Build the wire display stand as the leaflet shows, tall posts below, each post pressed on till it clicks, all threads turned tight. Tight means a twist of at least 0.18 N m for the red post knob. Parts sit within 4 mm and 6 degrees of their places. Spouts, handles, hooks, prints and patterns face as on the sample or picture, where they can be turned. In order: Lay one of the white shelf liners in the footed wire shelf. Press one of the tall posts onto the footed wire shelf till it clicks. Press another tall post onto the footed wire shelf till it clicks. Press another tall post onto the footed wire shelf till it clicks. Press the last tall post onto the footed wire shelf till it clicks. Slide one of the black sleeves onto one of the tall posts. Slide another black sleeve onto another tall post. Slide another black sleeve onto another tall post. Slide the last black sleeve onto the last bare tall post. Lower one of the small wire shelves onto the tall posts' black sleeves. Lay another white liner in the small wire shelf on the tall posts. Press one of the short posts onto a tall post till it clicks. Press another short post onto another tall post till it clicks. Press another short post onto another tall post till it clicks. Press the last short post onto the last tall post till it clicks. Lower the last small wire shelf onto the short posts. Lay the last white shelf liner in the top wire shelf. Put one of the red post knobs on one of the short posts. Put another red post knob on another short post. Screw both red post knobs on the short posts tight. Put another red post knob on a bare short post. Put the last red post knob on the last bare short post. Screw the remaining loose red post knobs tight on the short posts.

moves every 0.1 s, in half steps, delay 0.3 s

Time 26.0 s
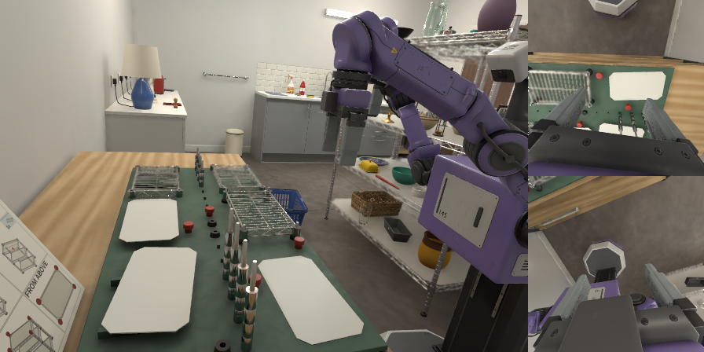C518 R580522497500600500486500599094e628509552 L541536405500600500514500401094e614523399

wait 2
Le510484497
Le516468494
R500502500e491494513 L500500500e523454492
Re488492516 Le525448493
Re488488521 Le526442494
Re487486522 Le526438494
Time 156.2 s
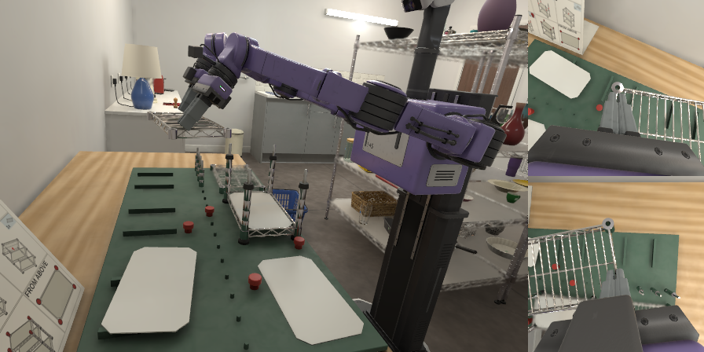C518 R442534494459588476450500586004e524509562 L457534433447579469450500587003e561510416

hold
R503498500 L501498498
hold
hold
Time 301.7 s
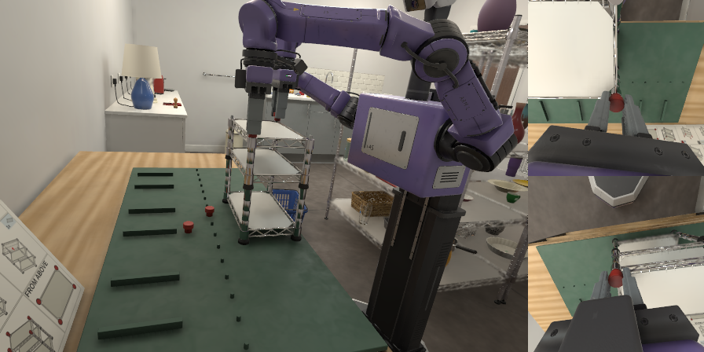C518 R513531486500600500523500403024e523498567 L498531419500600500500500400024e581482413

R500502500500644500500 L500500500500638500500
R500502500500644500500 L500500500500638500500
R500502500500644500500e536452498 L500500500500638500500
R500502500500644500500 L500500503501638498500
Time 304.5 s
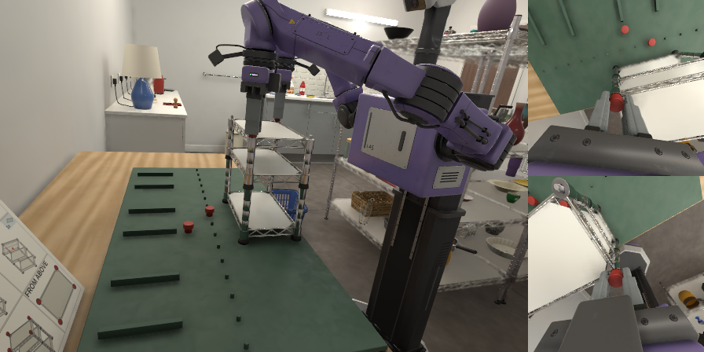C518 R513531486500600500505500600024e550467562 L497531419500600500514500599024e575502399

hold
R500498500500500500500
R500492500 L500492500
R502480501e498502506 L500480500
R502458501e493506507 L500458500
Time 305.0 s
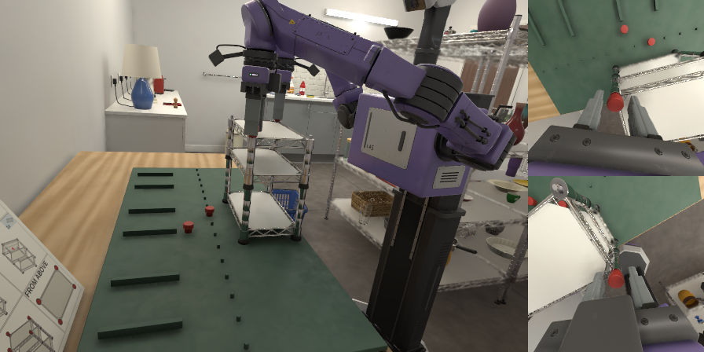C518 R513531486500600500505500600042e550467561 L498531419500600500515500599042e575502399

R503432500e493506507 L500434500
R500424500e492506504 L500424500
R500432500e493504503 L502432501
R500454500e496502499 L502452501
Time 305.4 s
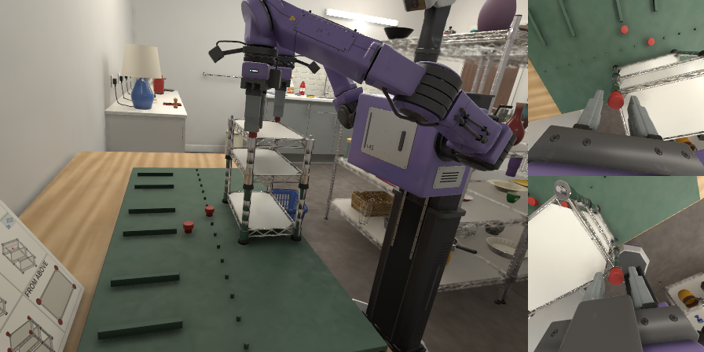C518 R513528486500600500505500600042e550467562 L498528419500600500515500599042e575501400

R500474500
hold
hold
L500498500
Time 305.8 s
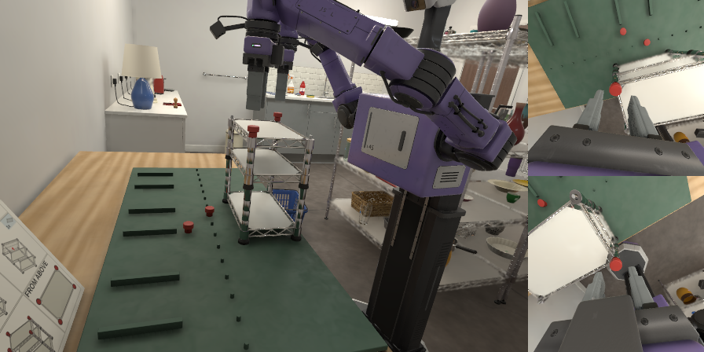C518 R513517486500600500505500600042e549467562 L498517419500600500515500599042e574495407

hold
hold
B501500499
B509500492
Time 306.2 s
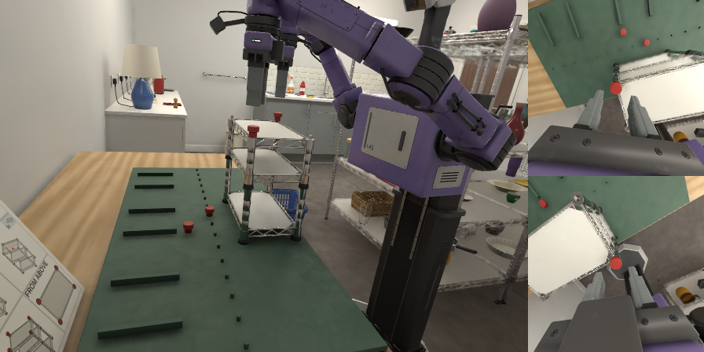C518 R513516486500600500505500600042e549467562 L498516419500600500515500599042e574495408

B524500478
L494504498 B539498459
R486506500 L486510500 B548497445
L485508507 B551496444
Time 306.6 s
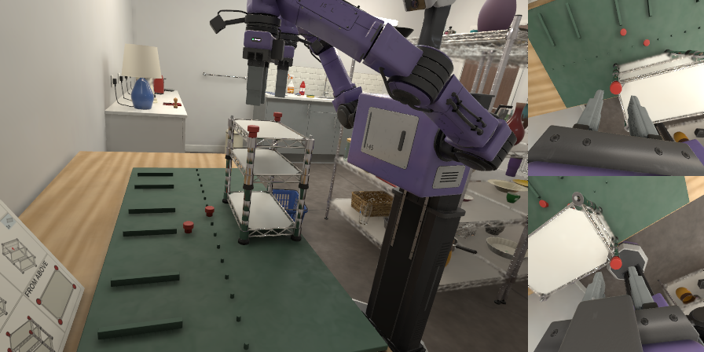C518 R513516486500600500505500600042e548467562 L497515419499600500515500599042e573495408

B548497449
B538497459
R511496498 B522498474
L510494497
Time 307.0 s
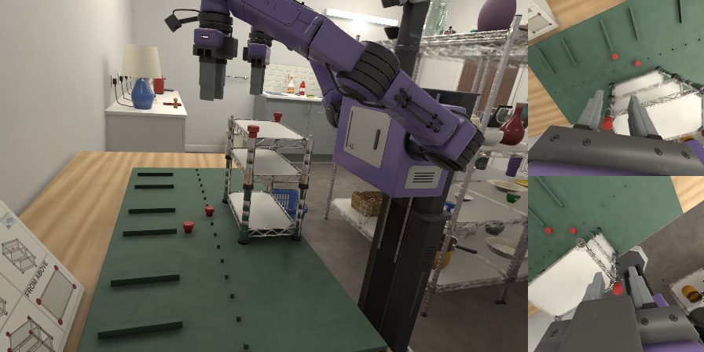C518 R493516493500600500517500599042e538467564 L469516428500600500527500596042e545495408

R511496498 L510494497
L510494497
hold
hold
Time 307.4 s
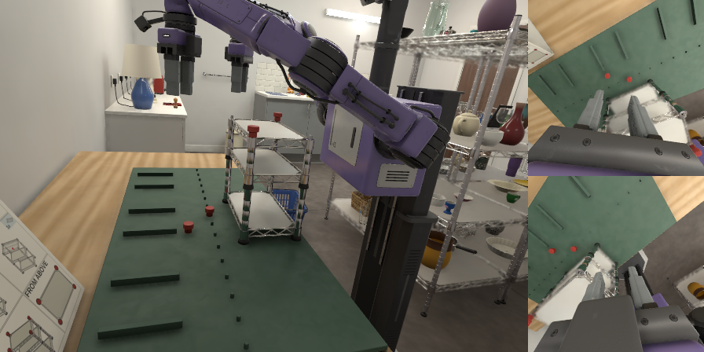C518 R482516500500600500525500597042e534467567 L454517438500600500535500594042e527495412

hold
hold
hold
hold
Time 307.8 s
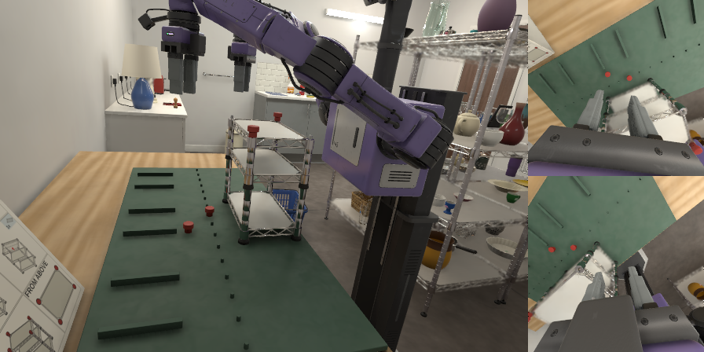C518 R484516500500600500525500597042e534467567 L455516437500600500535500594042e528495411

R498500499
hold
hold
hold
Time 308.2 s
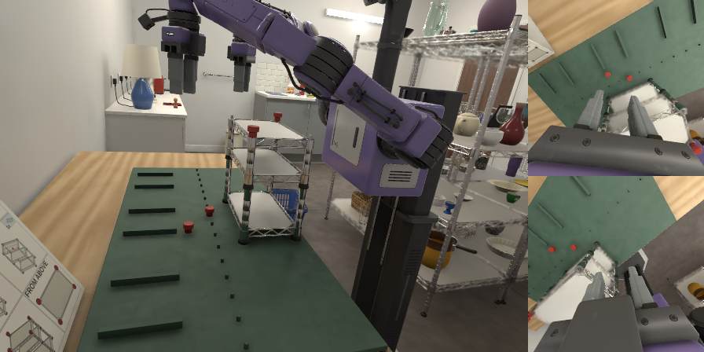C518 R484516500500600500525500597042e534467567 L456516437500600500534500594042e528495411

R493496493498502499500 L509496491 B500500500
R479498481497504498500 L516494477
R459510457496508495500 L533494453e530484430
R443526435493510493500 L551498428
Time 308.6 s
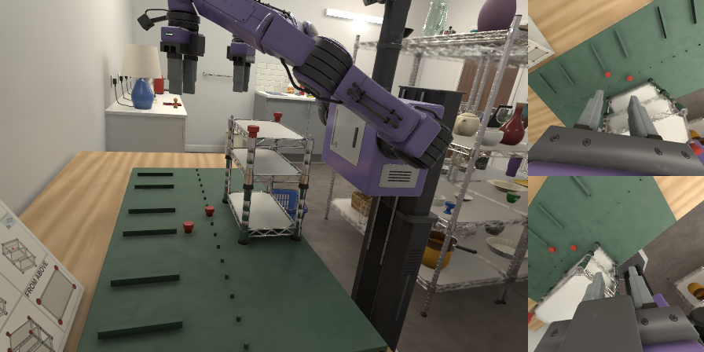C518 R484516499500600500525500597042e534467567 L455516437500600500534500594042e528495411

R434546420491514489500 L565502408
R435564412488518486500 L574506398
R440580411485522482500e429548430 L578508396
R449592415485524482500e430556436 L581510396
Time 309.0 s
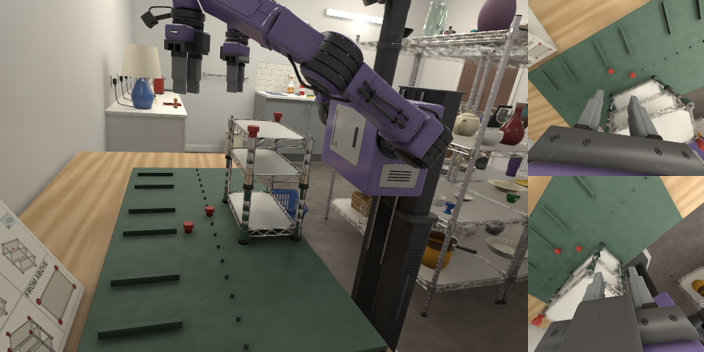C518 R478517494502600498528501596042e529468560 L460515431499600500534500594042e532493402

R460602418485524480500 L579510394
R470608420485524480500 L579512394
R480614425485524480500 L579512392
R488618430486526478500 L580514393
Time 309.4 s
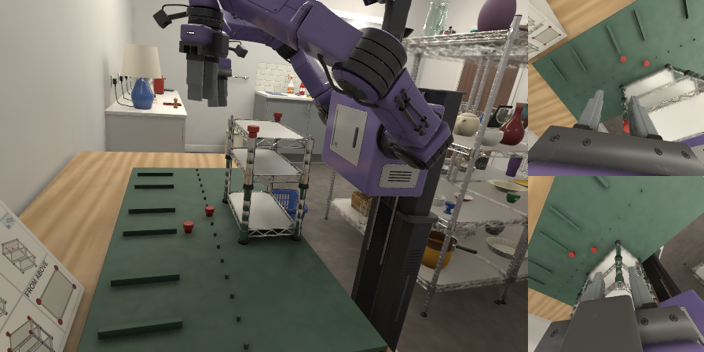C518 R468529480511599491539504592042e518475548 L472516414499600500534500594042e543493382

R498620437486524478500 L580514393
R505624440487524476500e458570473 L579514394e591518447
R512624445489522478500e461572480 L578512393e590520456
R519626449489522478500 L579512394e591518461
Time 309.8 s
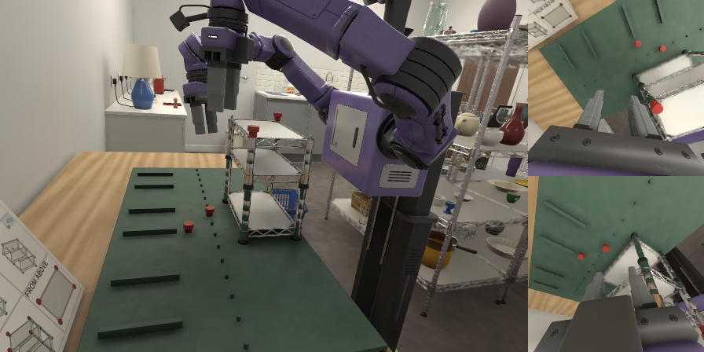C518 R464547467521596481551506586042e509485539 L485518397499600500534500594042e557497369

R521622456491520481500 L577514398e587524466
R524614463493516483500 L571512406e579520475
R522592472494512488500 L556510424e559516483
R518566481496508492500 L538506446
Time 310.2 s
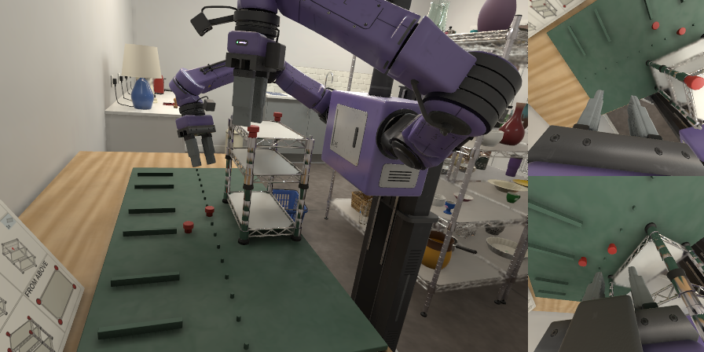C518 R466567458531591472562503578042e503497535 L497520380499600500534500594042e572500360

R510536490 L522504469
hold
hold
R500502500
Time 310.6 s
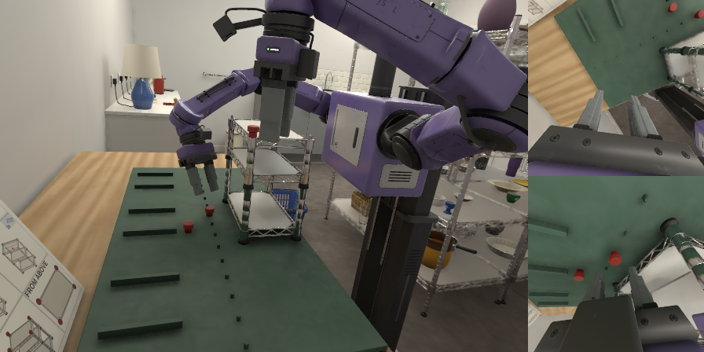C518 R469583453536587466568500573042e500506532 L507522366499600501534500594042e583504357

hold
hold
R504512498
R506526495
R511540491
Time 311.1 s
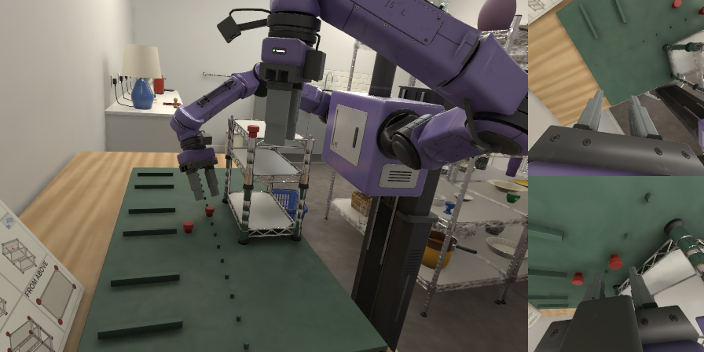C518 R470585452536587466569500572042e499507532 L509522364500600500534500594042e584504356

R511544488
R510542490
R507532493
R505520496
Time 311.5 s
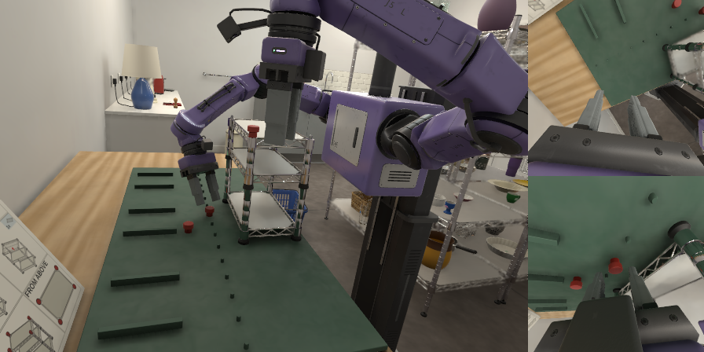C518 R471589451536587466569500572042e499508531 L509522364500600500534500594042e584504356

R504510498
hold
hold
R500500500500500500460
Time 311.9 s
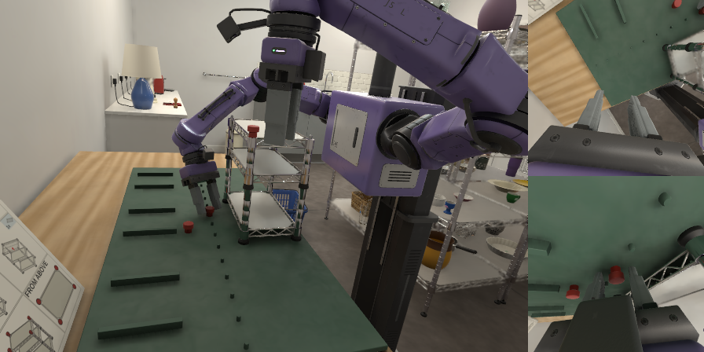C518 R472594450536587466569500572042e499511529 L509522364500600500534500594042e584504356

R500500500500500500460
R500500500498500499473
hold
hold
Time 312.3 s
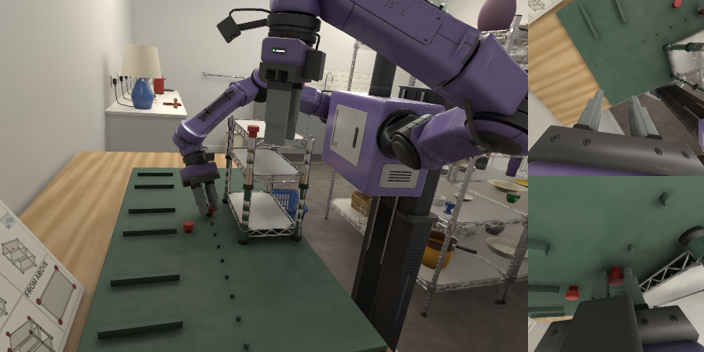C518 R472595450536587466569500572024e499511529 L509522364500600500534500594042e584504356

hold
R500484500
R499468502
R493442507
R481422516
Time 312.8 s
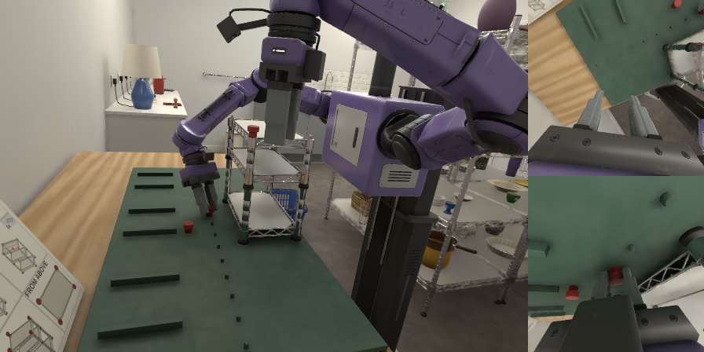C518 R472595450536586465569500572024e499511529 L509522364500600500534500594042e584504356

R468402529
R458388542
R459378552e509458536
R462374557e511458537
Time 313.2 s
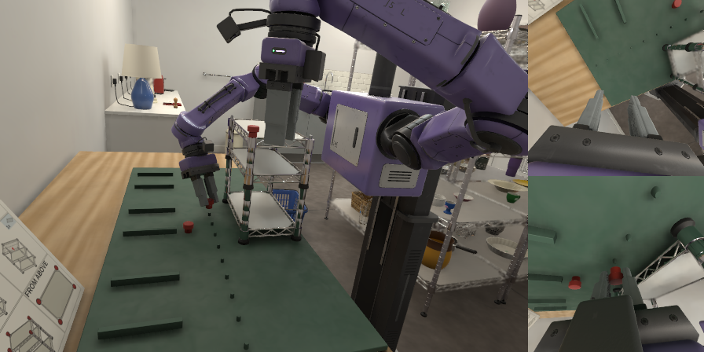C518 R471587451536586465569500572024e499507531 L509522364500600500534500594042e584504356

R473372559e514456539
R483370559e518452540
R496370561e523448543
R509370560e528446547
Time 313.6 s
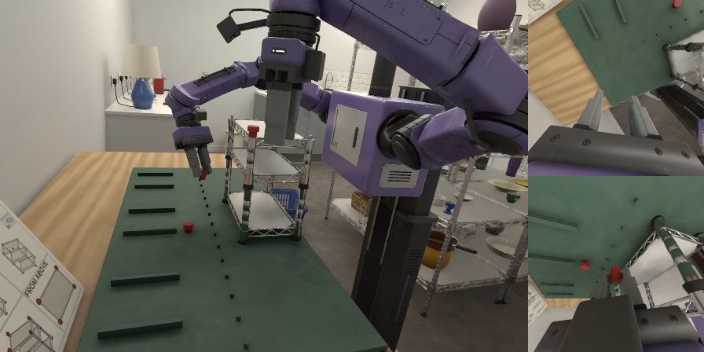C518 R465568458536586465569501572024e501500536 L509522364500600500534500594042e584504356

R526372560e535442551
R540376558e540442555
R555384554e546442559
R566400549e547446558
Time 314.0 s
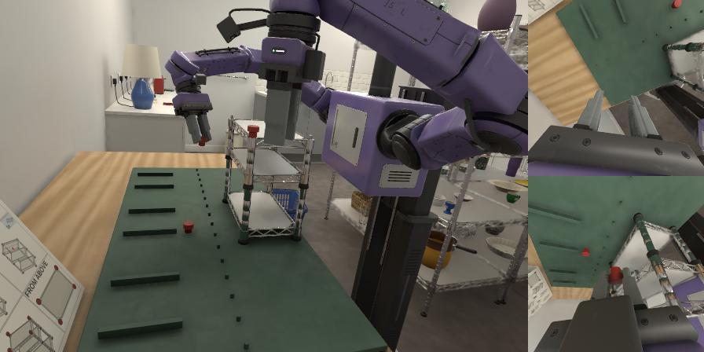C518 R463547468536586465569501572024e505492544 L509522364500600500534500594042e584504356

R564430538e542460552
R552460527e531474539
R532484513e517488524
R515494506501500498500
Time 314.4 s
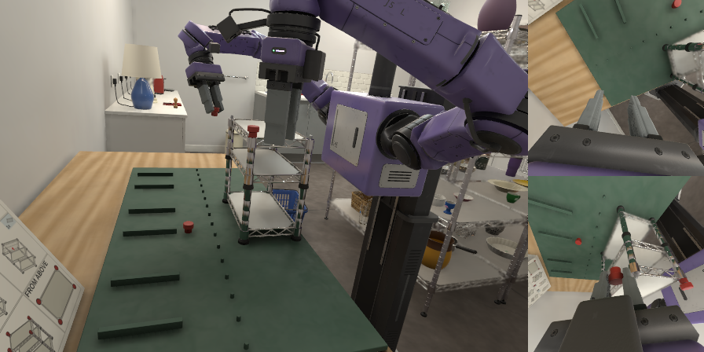C518 R470528477536586465569501572024e512482553 L509522364500600500534500594042e584504356

hold
hold
hold
R506502495
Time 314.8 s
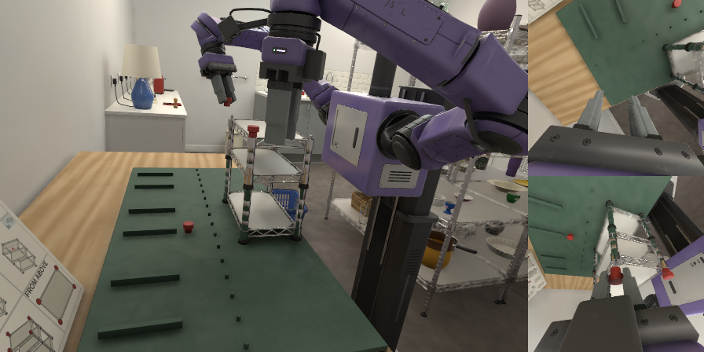C518 R477523480536586465569500572024e516479559 L509522364500600500534500594042e584504356

R512506489
R521512481
R524518476502500501500
R521520481
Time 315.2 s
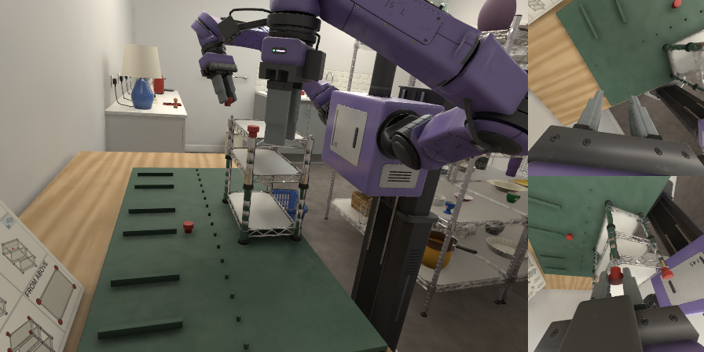C518 R477523480536586465569500572024e516478559 L509522364500600500534500594042e584504356

R514522488
R506520495
R501518498
R500516500
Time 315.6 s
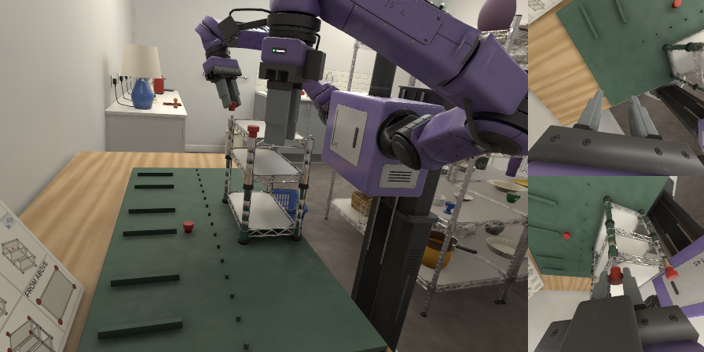C518 R481525476536587466569500572024e517478558 L509522364500600500534500594042e584504356

R500514500
hold
hold
hold
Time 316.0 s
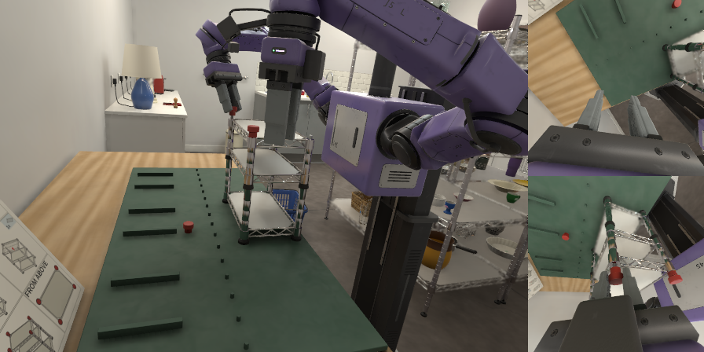C518 R481528476536587466569500572024e517478558 L509522364500600500534500594042e584504356

hold
hold
R500500500500500500518 L492504511500498500500
R500496500 L481510523501494498500
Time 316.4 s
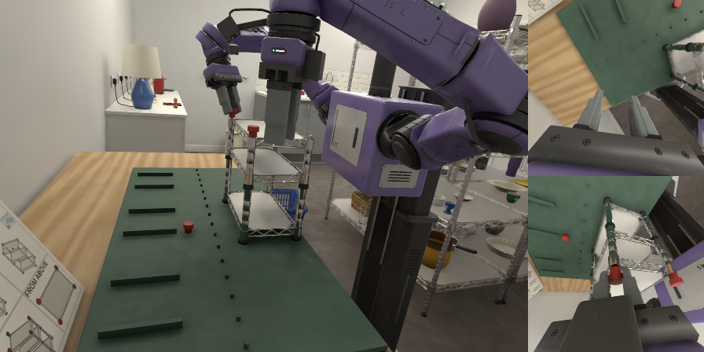C518 R481529476536587466569500572024e516478558 L509522364500600500534500594042e584504356

R498486503 L462530547502486497500
R493474507500498500500 L447548565502480494500
R490464510499496502500 L435568582503474492500
R489460512495488507500 L429578590504468491500
R490466510490466518500e496504502 L428584591504462491500
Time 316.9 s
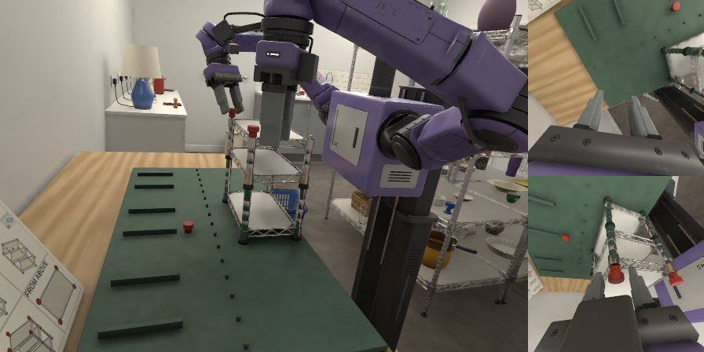C518 R481529476536587466569500572042e517478558 L506524368500600501531499595042e582503357

R491474509486442530500e491510506 L427584593504460491500
R494484505484424537500 L428586591504458491500
R494488505481416541500 L428588591502456490500
R495490504481412541500 L429590590504456488500
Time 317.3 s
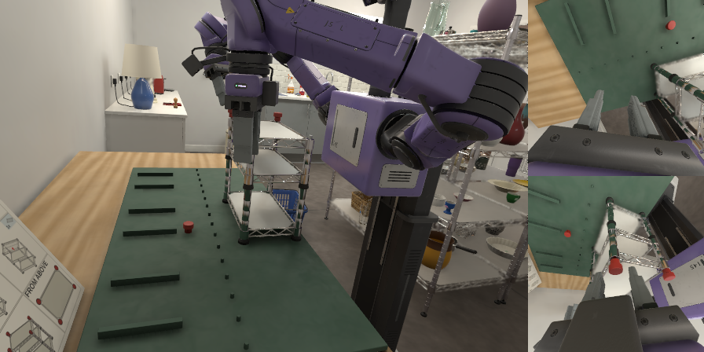C518 R480523478535587466564504577042e517477558 L495536381506600503515496599042e571501360

R498490503482410539500 L429592590502456487500e406514554
R499492502486410537500 L431592591502456487500e407522559
R500494500487408535500 L432594589499456487500
R501496498489408534500e484520498 L432594589499460487500
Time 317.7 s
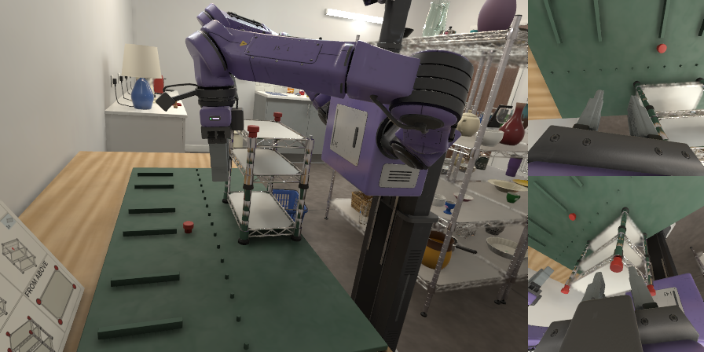C518 R479520479529591472522522595042e515479559 L483550396511599506491495599042e557500367

R502496497490408532500 L435596586498462489500
R504500498493408531500 L440598582500466490500
R504502498494406530500 L446596577499470492500
R505502496495404528500e482522495 L461582558499476494500
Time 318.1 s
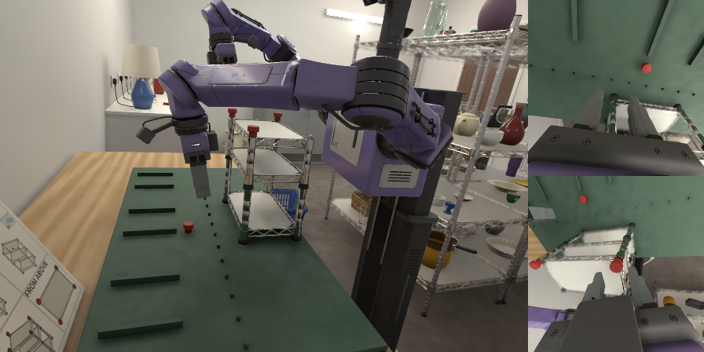C518 R478519479523595478467529590042e513482558 L472565410518598510467496594042e541504377

R503502495496404527500 L475562539498484496500
R503504495497404525500 L489536519
R505504496498404523500e481524492 L496518509500496500500
R505504496502404521500
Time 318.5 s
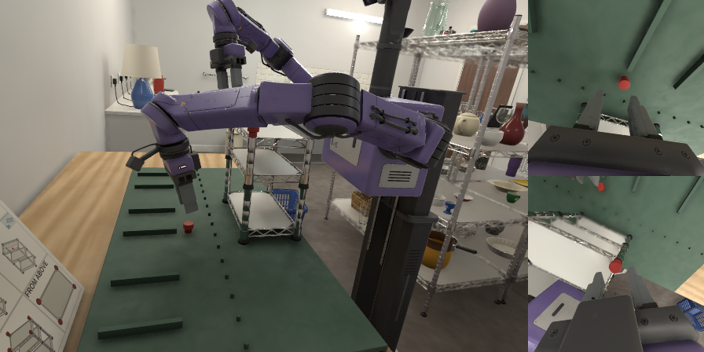C518 R479519478516597485422522558042e511484558 L463580423522597513451499587042e530511390

R505504496503404520500
R503506495506404519500e482526485
R505508496506404516500
R502508497507414515500
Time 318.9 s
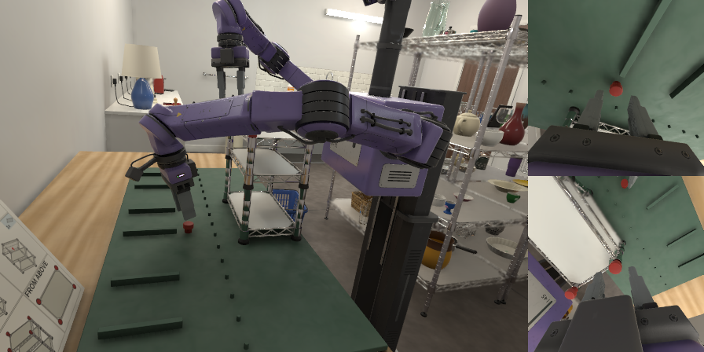C518 R480520478510599491401510508042e508488556 L462585425522597513448500585042e527513393

R502506497506428512500
R502504497504452508500
hold
R502502501502490501500
